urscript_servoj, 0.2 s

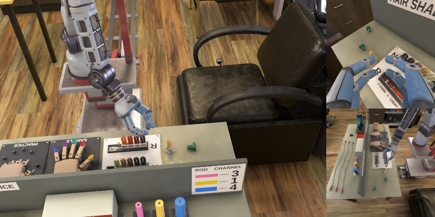R joints -21 22 140 -45 -31 113, 719 262 112, 44 55 -71, 74 -67 -6, 20, tips 18 -18 146, 18 18 146, -18 20 147, -18 -18 146. Torso joints 405. Camera 1620 322 1077, -72 1 -69, 6 100 -5
servoj([-0.3612, 0.3793, 2.4520, -0.7891, -0.5387, 1.9741])
rq_move(215)
set_thumb([0.018, -0.018, 0.146])
set_index([0.018, 0.018, 0.146])
set_middle([-0.018, 0.020, 0.147])
set_ring([-0.018, -0.018, 0.146])
set_torso([0.405])

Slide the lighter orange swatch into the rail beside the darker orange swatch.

servoj([-0.5157, 0.4320, 2.4185, -0.3830, -0.5543, 1.7407])
rq_move(211)
set_thumb([0.018, -0.019, 0.147])
set_middle([-0.018, 0.019, 0.146])
set_ring([-0.018, -0.019, 0.146])
